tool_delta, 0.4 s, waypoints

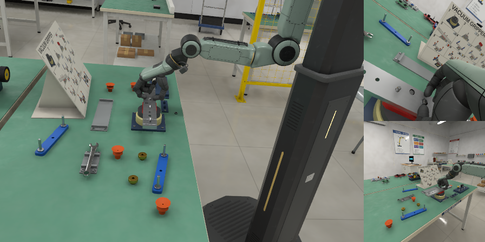R -64 547 1136, -4 100 1, -100 -4 5, 9, tips 22 36 128, 24 76 130, 8 52 89, -13 48 80. Base. Camera 1432, 6 48 87, 99 -11 0

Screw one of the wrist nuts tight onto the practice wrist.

R502502498498504445501t500500500i500500500m500500500r500500500 B500500500
